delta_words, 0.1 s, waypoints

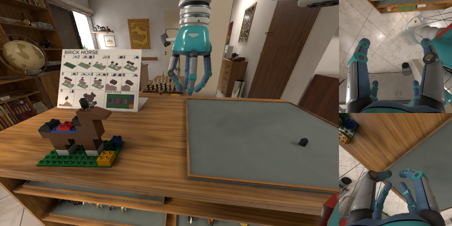R 48 85 305, -1 100 1, 100 1 -1, 27, tips 0 -20 123, 20 0 123, 0 20 123, -20 0 123. L -399 -214 -92, 1 100 0, 82 0 58, 126, tips 0 73 123, 73 0 123, 0 -73 123, -73 0 123. Base. Head -35 28. Camera 1094, 0 46 89, 100 0 0

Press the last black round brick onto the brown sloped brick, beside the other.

R right 29 down 13 away 13 tipnear 1 tipright 1 open 1i501500500m500501500r499500500 L right 0 tipaway 0 B500500500 E505500
